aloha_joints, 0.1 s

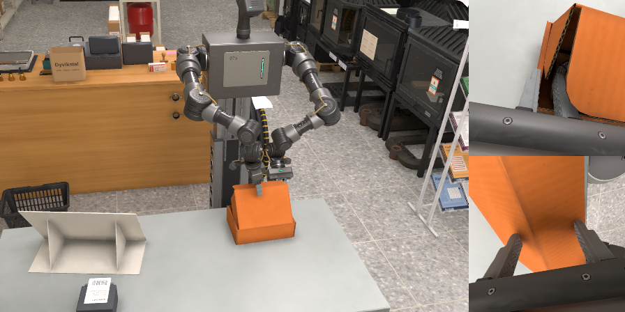R joints 83 8 -102 67 -67 9 60, 568 -49 1019, -10 21 -97, -100 0 10, 72. L joints 71 10 -120 97 -50 -70 -10, 547 83 945, 75 0 -67, 1 -100 1, 18. Torso joints 929. Base. Camera 2115 -561 2162, -83 22 -52, 23 97 4
[1.238, 0.170, -2.086, 1.689, -0.879, -1.228, -0.179, 0.17, 1.444, 0.132, -1.786, 1.161, -1.175, 0.164, 1.055, 0.66, 0.929, 0.000, 0.000, 0.000]

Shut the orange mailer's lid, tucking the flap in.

[1.216, 0.212, -1.984, 1.732, -1.033, -1.128, -0.180, 0.24, 1.443, 0.133, -1.787, 1.161, -1.176, 0.165, 1.054, 0.65, 0.929, 0.000, 0.000, 0.000]
